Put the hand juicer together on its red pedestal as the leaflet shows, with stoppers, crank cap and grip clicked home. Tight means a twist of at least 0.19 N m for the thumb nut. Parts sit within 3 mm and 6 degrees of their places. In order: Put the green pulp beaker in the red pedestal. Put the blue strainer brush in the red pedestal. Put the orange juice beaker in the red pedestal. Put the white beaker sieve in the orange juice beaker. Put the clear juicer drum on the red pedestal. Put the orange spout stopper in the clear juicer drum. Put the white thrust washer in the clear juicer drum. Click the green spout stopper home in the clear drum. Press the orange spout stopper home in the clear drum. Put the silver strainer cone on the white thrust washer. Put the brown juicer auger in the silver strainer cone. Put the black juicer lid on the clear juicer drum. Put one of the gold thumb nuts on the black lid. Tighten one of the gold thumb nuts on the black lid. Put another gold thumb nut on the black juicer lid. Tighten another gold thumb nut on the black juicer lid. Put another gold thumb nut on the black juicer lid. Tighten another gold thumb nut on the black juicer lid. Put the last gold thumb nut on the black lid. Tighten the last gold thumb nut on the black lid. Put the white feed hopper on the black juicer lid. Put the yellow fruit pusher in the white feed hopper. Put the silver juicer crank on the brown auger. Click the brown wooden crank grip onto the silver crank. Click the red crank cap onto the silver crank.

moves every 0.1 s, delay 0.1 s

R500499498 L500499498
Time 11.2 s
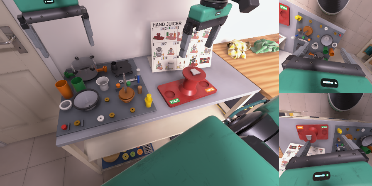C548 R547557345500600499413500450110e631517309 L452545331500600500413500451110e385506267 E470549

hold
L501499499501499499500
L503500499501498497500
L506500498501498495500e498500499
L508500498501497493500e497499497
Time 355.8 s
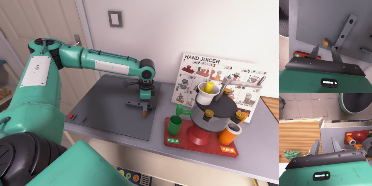C540 R650554268500600499401500512042e646533181 L508619364502600500508500600043e416548362 E536540

hold
L499500499
hold
hold
hold
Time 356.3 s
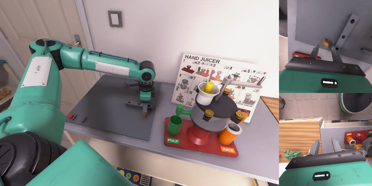C540 R650554268500600499401500512042e646533181 L509621364502600500508500600043e416548362 E536540

hold
L500499500
L501499500
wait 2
L499499499
hold
L499504500
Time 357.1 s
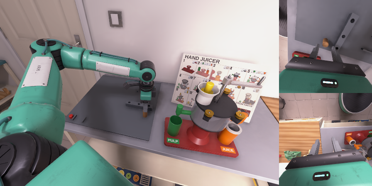C540 R650554268500600499401500512042e646533181 L509621364502600500508500600043e416548362 E536540

L499513500
L499519500
L500520499
L499517499
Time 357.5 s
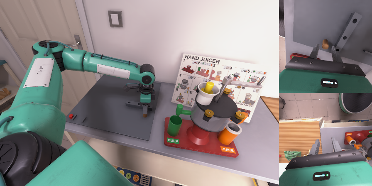C540 R650554268500600499401500512042e646533181 L509626365502600500508500600043e417550363 E536540

L499512499
L499507499
L500504499
L500502500
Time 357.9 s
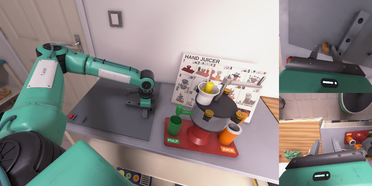C540 R650554268500600499401500512042e646533181 L509632364502600500508500600043e418553363 E536540

hold
L499500499
hold
hold
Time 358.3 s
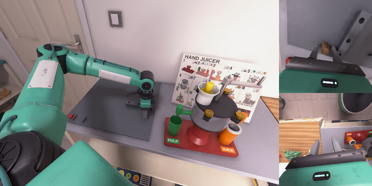C540 R650554268500600499401500512042e646533181 L509633364502600500508500600043e418553363 E536540

L500499500500500500472
hold
hold
L499499499
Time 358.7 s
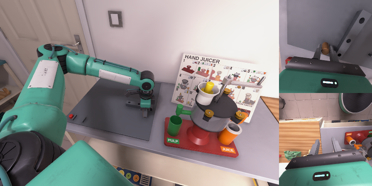C540 R650554268500600499401500512042e646533181 L509633364502600500508500600024e418553363 E536540

L499493499
L499482499e499492499
L499468500e498486498
L499455500500501501500e496482497
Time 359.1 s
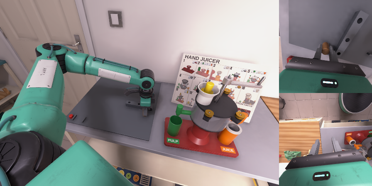C540 R650554268500600499401500512042e646533181 L509630364502600500508500600024e417552363 E536540

L499445499e496480496
L499440499500501501500e498480496
L503437498e503480498
L508438496500501501500e509476499
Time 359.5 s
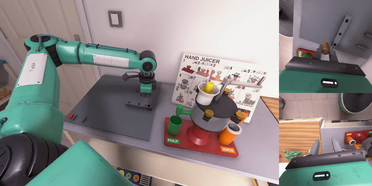C540 R650554268500600499401500512042e646533181 L509607364501600500509500600024e415543361 E536540

L516441493500502501500e519474501
L524445490e528475503
L532450486500501501500e537472503
L540456483e544471502
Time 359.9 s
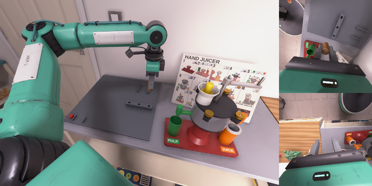C540 R650554268500600499401501512042e646533181 L515581361500600500511500599024e422533361 E536540

L545462480500502500500e549474501
L547465479e552476498
L548467479500501500500e552477495
L549467479500501500500e554478491
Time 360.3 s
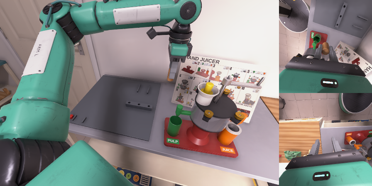C540 R650555268500600499401501512042e646533181 L534563353499600500513500599024e442520360 E536540

L548468479501501500500e553480488
L547467479501501500500e552482485
L547467480500502499500e553483481
L548467479500502499500e553485477
